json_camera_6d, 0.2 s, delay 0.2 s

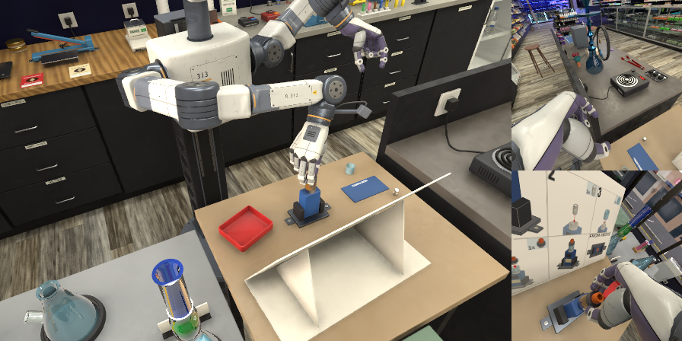R 146 14 906, 4 77 64, -50 57 -65, 27, tips 15 26 124, 24 68 125, 6 67 125, -10 40 66, -22 39 59. L 329 -298 983, 19 97 18, -95 22 -21, 31, tips 15 -15 125, 15 -79 125, 6 -43 75, -10 -40 66, -21 -39 60. Base. Camera 743, -4 -77 -64
{"right": {"position": [0.146, 0.014, 0.906], "rotation": [0.865, 0.292, -0.408, -0.499, 0.573, -0.650], "gripper": 0.027, "thumb": [0.015, 0.026, 0.124], "index": [0.024, 0.068, 0.125], "middle": [0.006, 0.067, 0.125], "ring": [-0.010, 0.040, 0.066], "little": [-0.022, 0.039, 0.059]}, "left": {"position": [0.329, -0.298, 0.983], "rotation": [0.243, 0.136, -0.960, -0.952, 0.224, -0.209], "gripper": 0.031, "thumb": [0.015, -0.015, 0.125], "index": [0.015, -0.079, 0.125], "middle": [0.006, -0.043, 0.075], "ring": [-0.010, -0.040, 0.066], "little": [-0.021, -0.039, 0.060]}, "base": [0.000, 0.000, 0.000]}

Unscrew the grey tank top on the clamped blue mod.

{"right": {"position": [0.145, 0.014, 0.906], "rotation": [0.992, 0.046, -0.120, -0.122, 0.640, -0.759], "gripper": 0.022, "thumb": [0.015, 0.031, 0.124], "index": [0.023, 0.067, 0.125], "middle": [0.007, 0.064, 0.124], "ring": [-0.010, 0.040, 0.066], "little": [-0.021, 0.039, 0.059]}, "left": {"position": [0.328, -0.299, 0.983], "rotation": [0.243, 0.136, -0.960, -0.952, 0.224, -0.209], "gripper": 0.031, "thumb": [0.015, -0.015, 0.125], "index": [0.015, -0.079, 0.125], "middle": [0.006, -0.043, 0.075], "ring": [-0.010, -0.040, 0.066], "little": [-0.020, -0.039, 0.060]}, "base": [0.000, 0.000, 0.000]}
